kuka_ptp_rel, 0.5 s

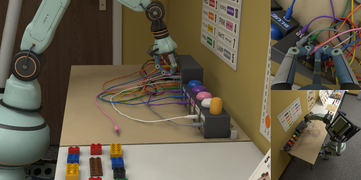R joints 26 7 98 9 46 -115, 497 -214 834, 25 -11 -96, 9 99 -9, 7, tips 0 -14 145, 8 9 144, -3 9 142. Torso joints 26. Base. Camera -372 -1710 1292, 41 86 -29, 90 -43 1

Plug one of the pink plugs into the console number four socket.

PTP_REL {A1 0.08, A2 -3.57, A3 5.35, A4 1.62, A5 -6.00, A6 -1.35}
GRIP(34.1)
SET_thumb({thumb_x 0.0, thumb_y -24.1, thumb_z 9.5})
SET_index({index_x 27.9, index_y 14.8, index_z 13.8})
SET_middle({middle_x -25.1, middle_y 10.8, middle_z 13.1})
